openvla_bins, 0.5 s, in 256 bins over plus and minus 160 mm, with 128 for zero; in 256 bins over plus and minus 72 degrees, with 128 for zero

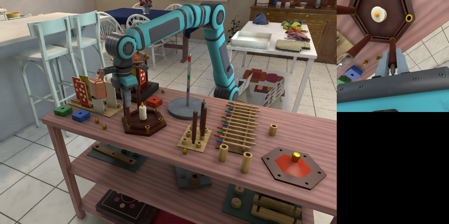R -166 -38 913, 0 86 51, 61 41 -68, 16. Camera 1336, 0 -86 -51

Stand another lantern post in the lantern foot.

128 144 138 128 128 128 0
